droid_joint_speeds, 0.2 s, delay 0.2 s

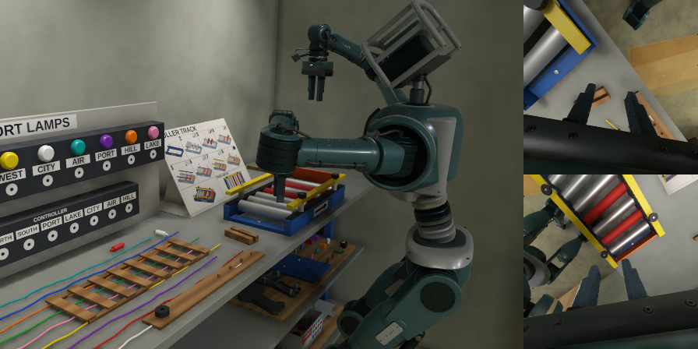R joints 141 46 -103 99 -51 109 -1, 371 -219 1207, 0 0 -100, 83 -56 0, 32. L joints 97 50 -89 126 -83 92 -75, 356 164 965, 0 -1 -100, -48 88 -1, 44. Torso joints 357. Base. Camera -40 1332 1365, 35 -90 -27, -93 -37 4

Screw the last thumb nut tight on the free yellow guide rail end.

[0.00, 0.00, 0.00, 0.00, 0.00, 0.00, 0.00, 0.71, 0.02, 0.48, -0.03, -0.04, -0.07, 0.05, 0.80, 0.60, -0.001, 0.000, 0.000, 0.00]
